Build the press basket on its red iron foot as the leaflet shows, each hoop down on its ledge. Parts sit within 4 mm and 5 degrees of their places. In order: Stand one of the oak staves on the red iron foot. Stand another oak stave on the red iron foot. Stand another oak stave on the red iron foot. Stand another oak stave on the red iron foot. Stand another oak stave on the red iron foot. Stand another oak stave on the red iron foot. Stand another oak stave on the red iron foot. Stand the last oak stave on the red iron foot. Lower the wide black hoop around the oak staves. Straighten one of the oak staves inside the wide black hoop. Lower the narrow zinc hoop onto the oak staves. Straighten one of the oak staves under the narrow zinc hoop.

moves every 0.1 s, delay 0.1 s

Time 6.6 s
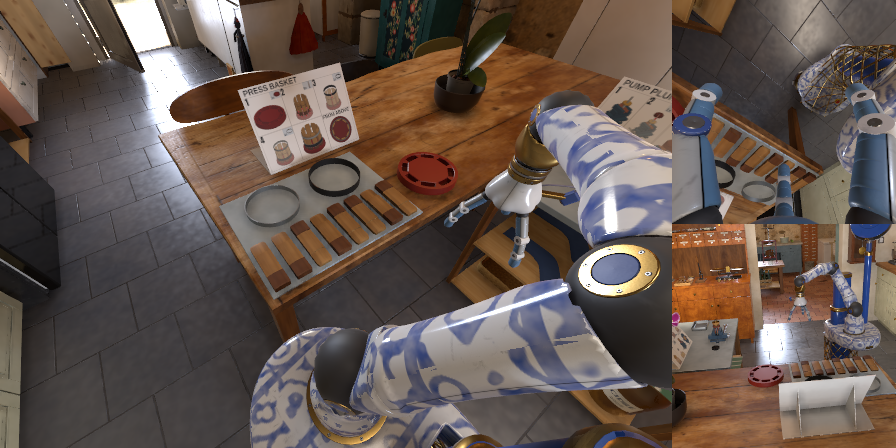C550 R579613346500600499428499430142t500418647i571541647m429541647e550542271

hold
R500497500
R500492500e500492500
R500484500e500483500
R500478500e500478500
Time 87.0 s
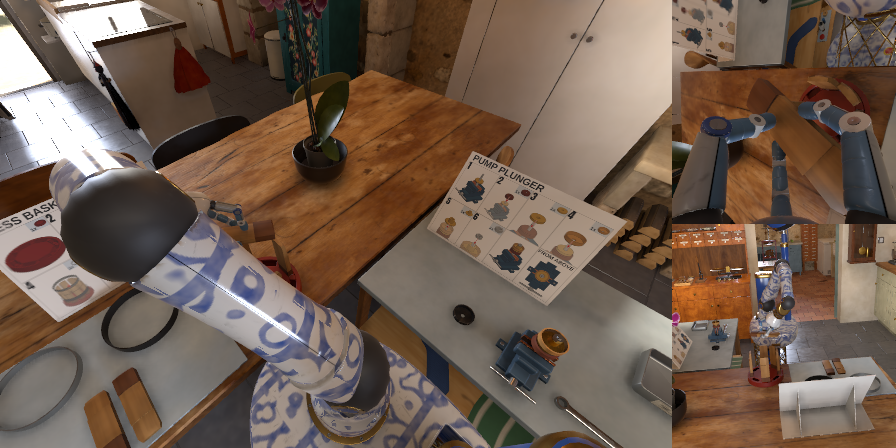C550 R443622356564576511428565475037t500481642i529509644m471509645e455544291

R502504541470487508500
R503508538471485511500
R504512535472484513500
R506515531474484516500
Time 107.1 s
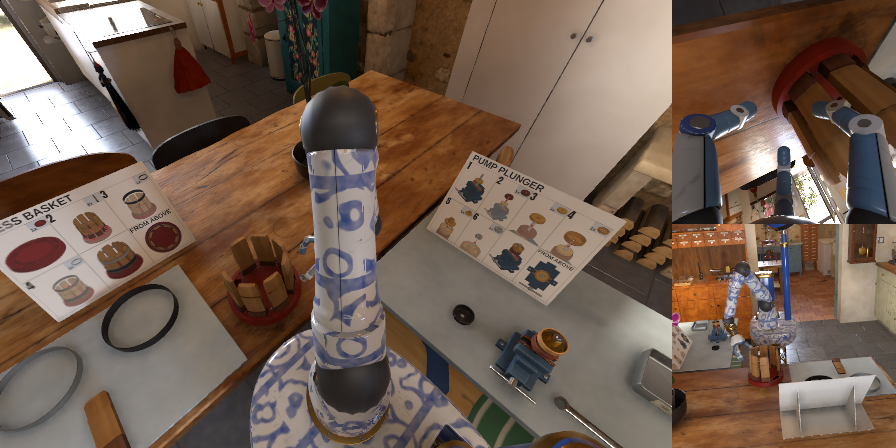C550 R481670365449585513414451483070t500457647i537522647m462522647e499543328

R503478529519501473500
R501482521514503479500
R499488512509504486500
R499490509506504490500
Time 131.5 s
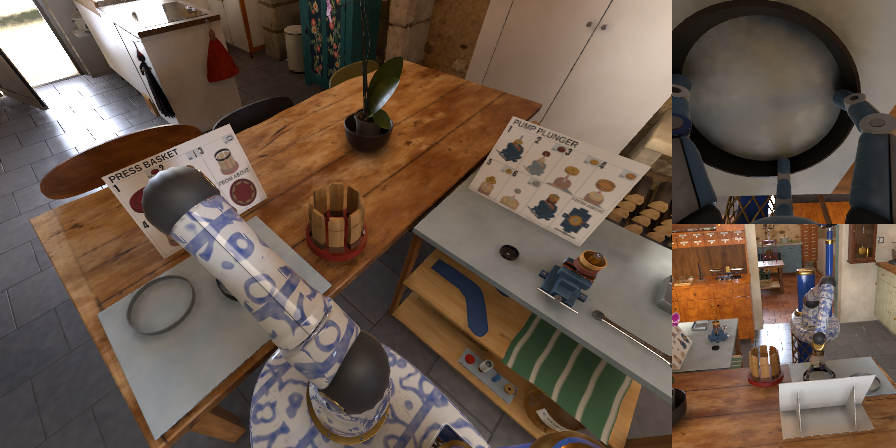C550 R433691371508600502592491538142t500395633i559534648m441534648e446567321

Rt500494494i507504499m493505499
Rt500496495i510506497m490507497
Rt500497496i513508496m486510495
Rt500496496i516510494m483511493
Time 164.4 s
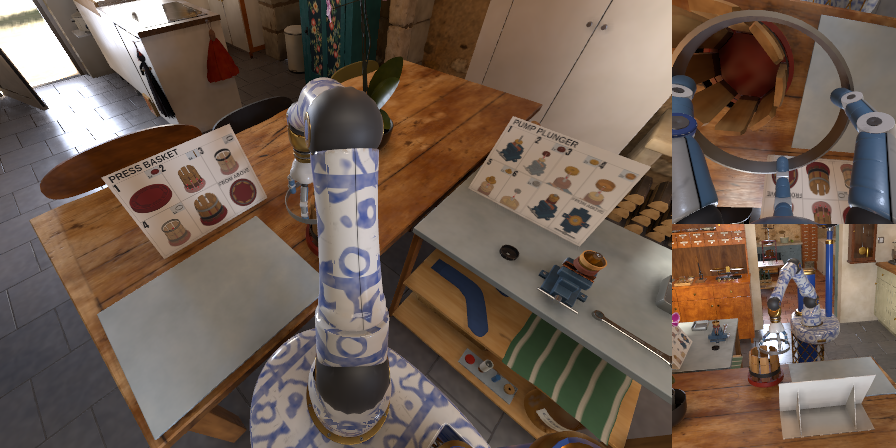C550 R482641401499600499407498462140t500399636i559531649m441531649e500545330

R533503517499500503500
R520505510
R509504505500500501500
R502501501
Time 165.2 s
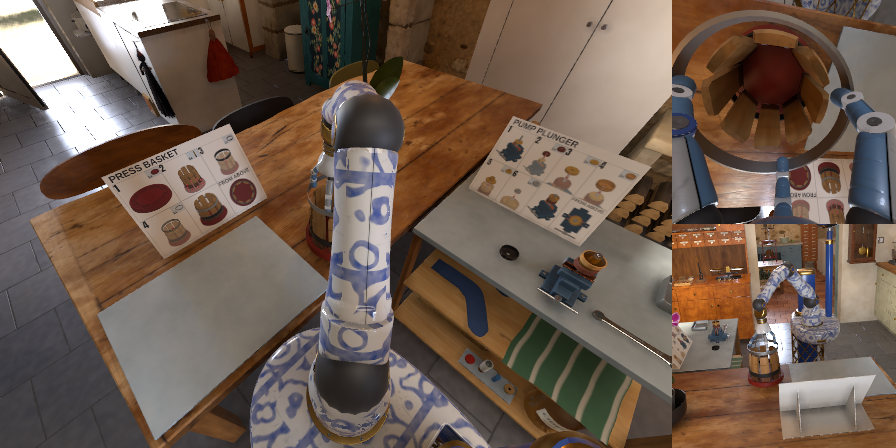C550 R495643407494600497407494463140t500399636i559531649m441531649e508549336

R500500500
R499504500
R499509500
R499512500500501501500
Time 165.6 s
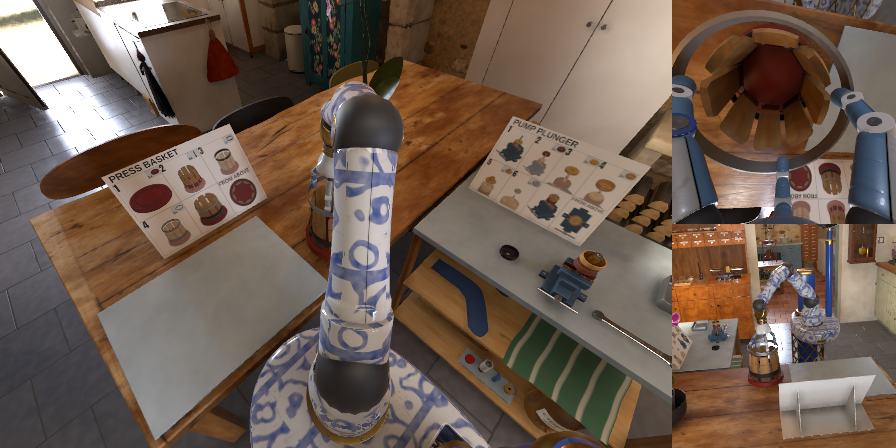C550 R495645408494600497407494463140t500399636i559531649m441531649e508550336

R499513500
R500513499500500500500
R500512500
R501512500
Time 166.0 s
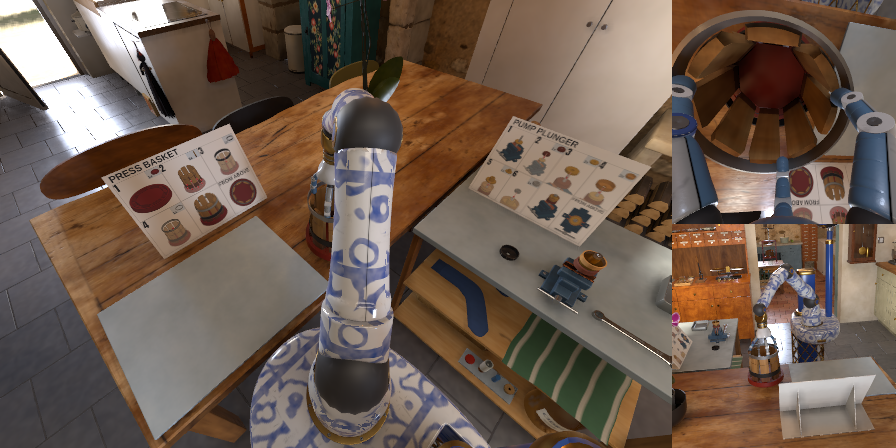C550 R494651408493600497407493463140t500399636i559531648m441532649e508551338

R501513500
R501513500
R500510500
R500508500
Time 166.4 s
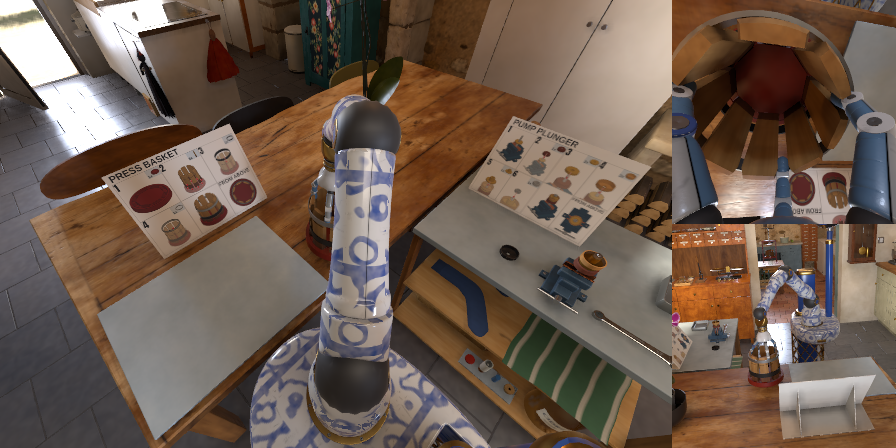C550 R494657408493600497407493463141t500399636i559532648m441532649e509554340

R501507500
R501504500
hold
hold
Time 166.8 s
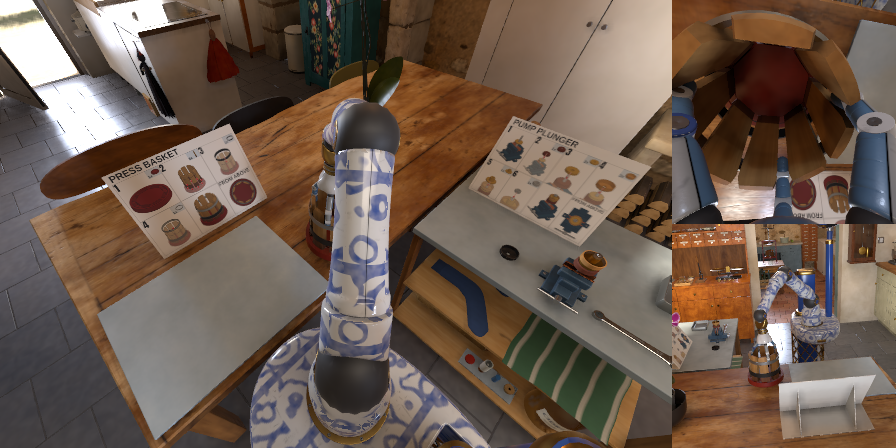C550 R494659408493600497407493463141t500399636i559532648m441532649e509555341

R500499500t500523510i499502498m501502498
R500498500t500530510i494499498m506499498
R500496500t500528509i493497499
R500495500t500516502i491494499m509495499
R500493500t500509500i490494500m510494500
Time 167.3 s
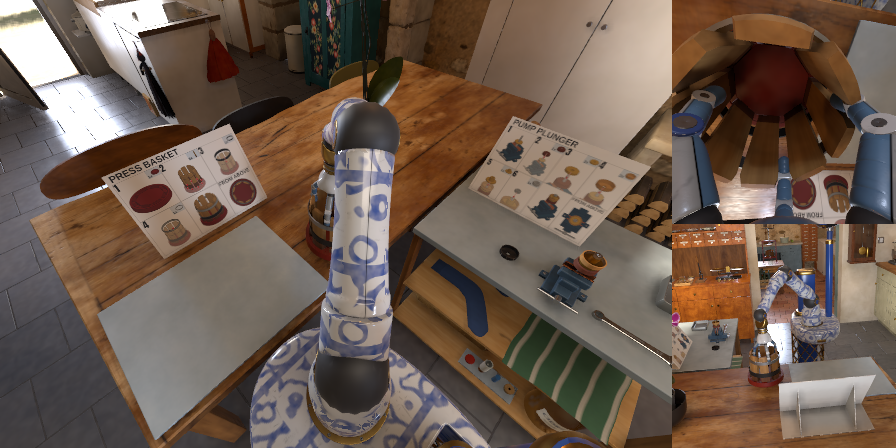C550 R494658408494600497407493463118t500426646i555532647m446532647e509554341

R500490500t500508500i490494500m510494500
R501486500t500508500i489494500m511493500
R503482501t500510500i490494500m510494500
R506479503t500511500i491495500m509495500
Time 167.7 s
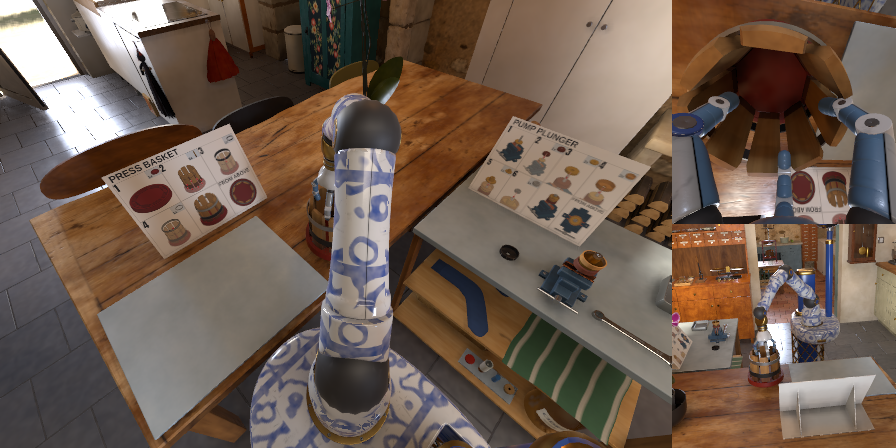C550 R495653408494600497407493463088t500439647i541524646m459524646e509552339

R508477504t500511500i496497500m504497500
R506476502t500510500i497498500m503498500
R502477500t500511500
R500478500t500505500i492496499m508496499
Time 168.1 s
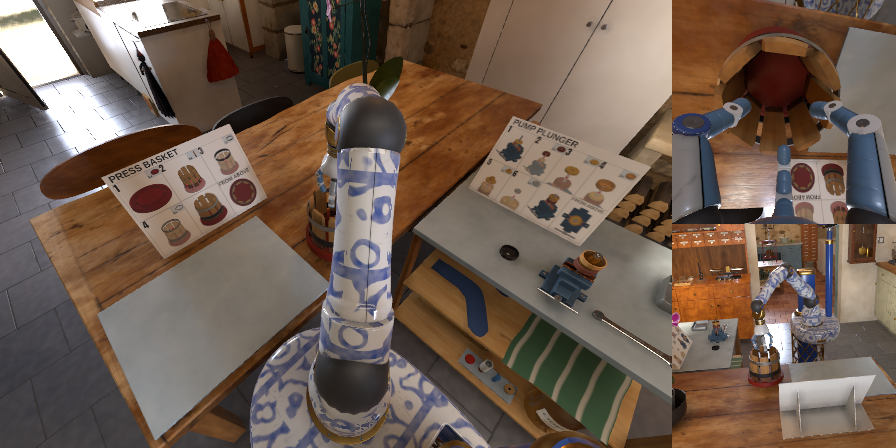C550 R497644409494600497407493463071t500452647i535520647m465520647e509550337

R500480501t500515497i479488493m521488493
R500488500t500503500i501501500m499501500
hold
hold
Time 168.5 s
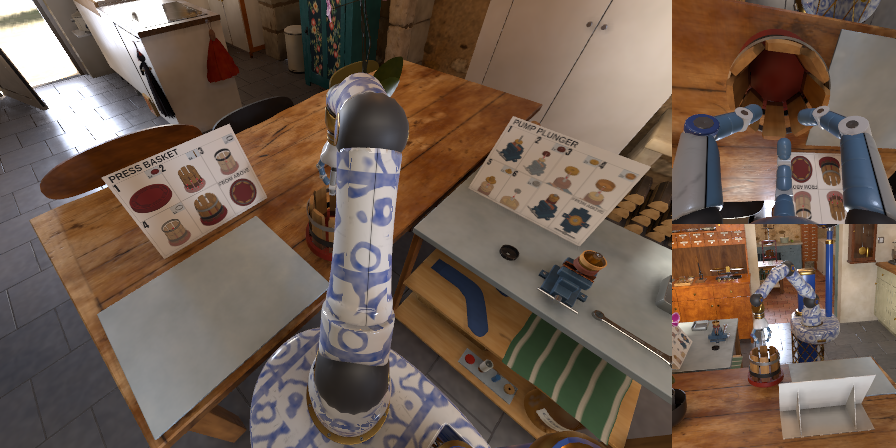C550 R497636409494600497407493463049t500463646i526515645m474515645e509548334

hold
R502500502500504500500t500503500i498498500m502498500
R505501504500510500500t500509500i495497500m505497500
R506502506499517499500t500502500i499499500m501499500
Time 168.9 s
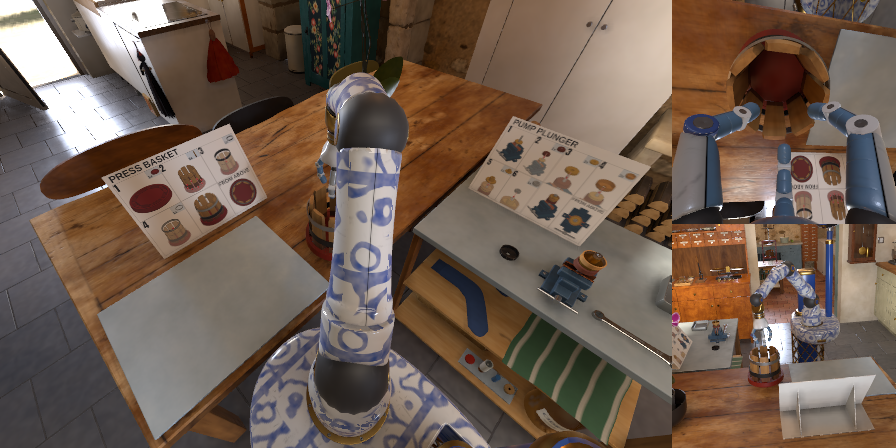C550 R498636409494600498406493467059t500462647i532519646m468519646e509549335

R507502506499524499500t500508498i490494497m510494497
R507502506499529498500t500502500i499499500m501499500
R507501506499532498500t500504501i497498501m503498501
R506501506499532498500t500503500i496498500m504498500
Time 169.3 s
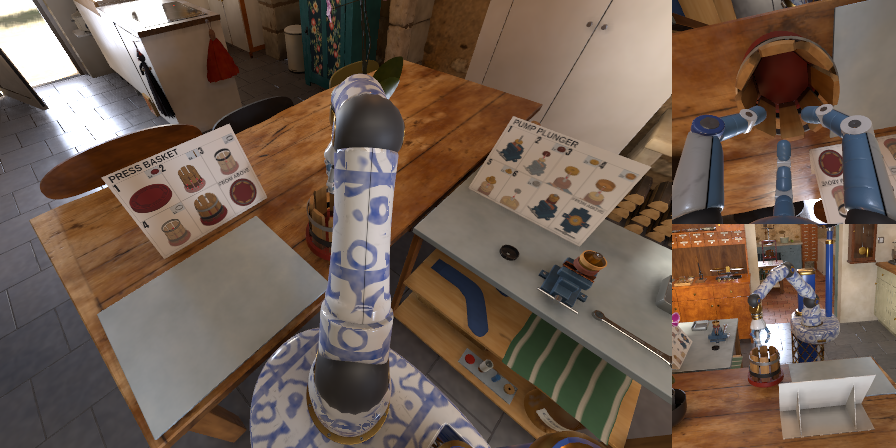C550 R501637412495600498400495505046t500469646i527515645m473515645e507550337

R507502506499532499500t500515494i481489492m519489492
R507502506499532499500t500502500i498499500m502499500
R507501506499532498500t500496502i505503503m495503503
R505501506499532499500i509505504m491505504
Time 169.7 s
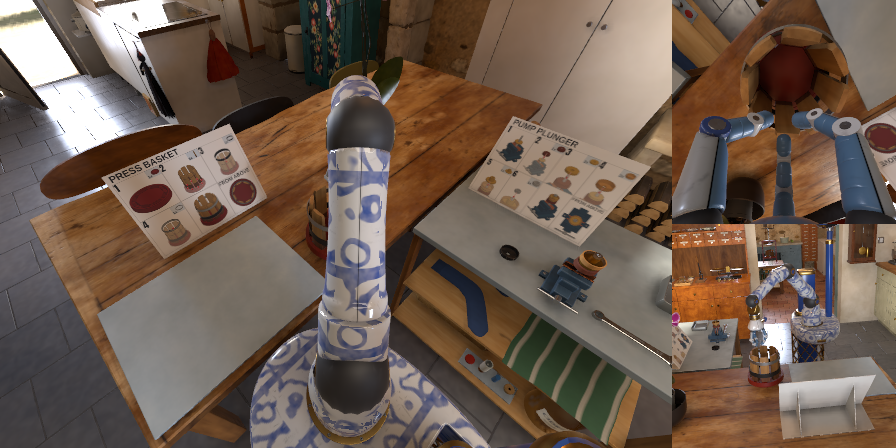C550 R504638415496600499414497551028t500476645i518510644m482510644e505552338

R506501505500533499500
R506502505500533499500
R507501506499532499500
R506501506499532499500
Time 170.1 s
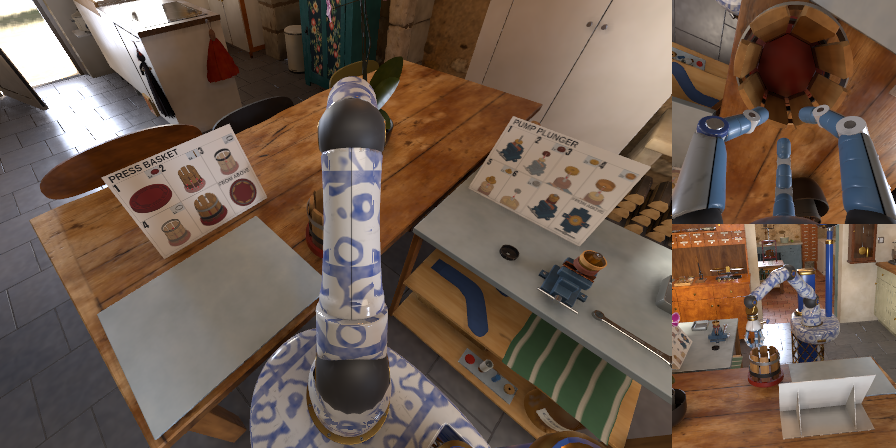C550 R506638417497600500444498583042t500471647i525514647m475514647e503553340

R506501506499532499500
R506501505500532499500
R506501505500533499500
R506501505500533499500
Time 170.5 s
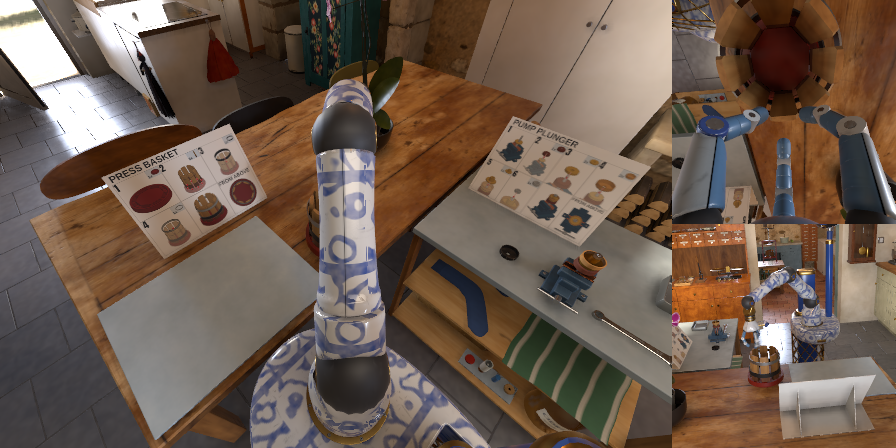C550 R509639419499600500489500599042t500471647i525514647m475514647e501555342

R506501506499532499500
R506501506499532499500
R506502505500532499500
R504503504500530500500
